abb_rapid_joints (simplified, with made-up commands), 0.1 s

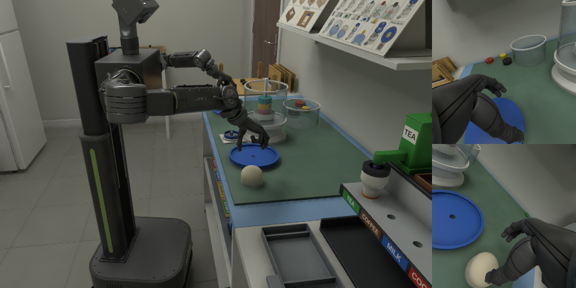R joints 121 69 -124 119 75 -48 38, 502 -256 131, 0 1 -100, 95 32 1, 64, tips 13 1 105, 20 78 105, 5 77 105, -9 34 55, -18 33 50. L joints 125 109 -122 141 60 -64 73, 393 336 131, 17 -35 -92, -90 -44 0, 69, tips 13 2 104, 20 -80 105, 5 -80 105, -8 -34 55, -18 -33 50. Torso joints 640. Base. Camera 470 -1220 603, -8 90 -43, 100 8 -1
T_ROB_R: MoveAbsJ [120.6,68.9,-124.0,119.1,74.8,-48.5,37.8], v10, fine, tool0;
T_ROB_R: g_MoveTo 63.7;
T_ROB_R: Set_thumb [12.8,1.2,104.7];
T_ROB_R: Set_index [20.3,77.7,105.1];
T_ROB_R: Set_middle [5.4,77.2,105.2];
T_ROB_R: Set_ring [-8.6,34.2,55.5];
T_ROB_R: Set_little [-18.2,32.6,50.1];
T_ROB_L: MoveAbsJ [124.9,108.8,-121.8,141.3,59.9,-64.0,72.5], v10, fine, tool0;
T_ROB_L: g_MoveTo 69.3;
T_ROB_L: Set_thumb [12.7,1.7,104.4];
T_ROB_L: Set_index [20.4,-80.2,105.3];
T_ROB_L: Set_middle [5.4,-80.3,105.2];
T_ROB_L: Set_ring [-8.3,-34.2,55.3];
T_ROB_L: Set_little [-17.7,-33.2,49.8];
Set_torso [639.6];
Set_base [0.0,0.0,0.0];

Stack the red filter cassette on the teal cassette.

T_ROB_R: MoveAbsJ [120.5,68.9,-124.0,119.1,74.8,-48.4,37.8], v300, fine, tool0;
T_ROB_R: g_MoveTo 64.2;
T_ROB_R: Set_index [20.3,77.9,105.1];
T_ROB_R: Set_middle [5.4,76.8,105.2];
T_ROB_R: Set_ring [-8.6,34.3,55.5];
T_ROB_R: Set_little [-18.0,32.5,50.2];
T_ROB_L: MoveAbsJ [124.9,108.8,-121.9,141.3,59.8,-63.9,72.5], v150, fine, tool0;
T_ROB_L: g_MoveTo 69.1;
T_ROB_L: Set_thumb [12.8,1.5,104.4];
T_ROB_L: Set_index [20.4,-80.3,105.2];
T_ROB_L: Set_middle [5.4,-80.4,105.2];
T_ROB_L: Set_ring [-8.4,-34.2,54.9];
T_ROB_L: Set_little [-17.4,-33.2,49.8];
Set_base [-15.3,27.0,-6.6];
